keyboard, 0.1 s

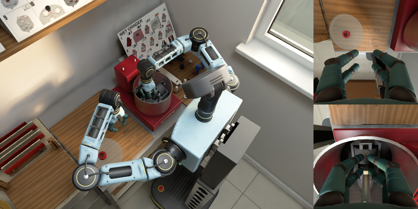R -42 1118 748, 1 100 0, -72 1 69, 7, tips 19 -12 131, 19 12 131, -19 12 131, -19 -12 131. L -177 1033 523, 0 100 0, 70 0 72, 31, tips 19 24 131, 19 -23 131, -19 -23 131, -19 23 131. Base. Camera 1311, 1 85 52, 100 -1 0

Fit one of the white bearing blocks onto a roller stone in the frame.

R> z4 thumb 0 -4 0 index 0 4 0 middle 0 4 0 ring 0 -5 0 L> x1
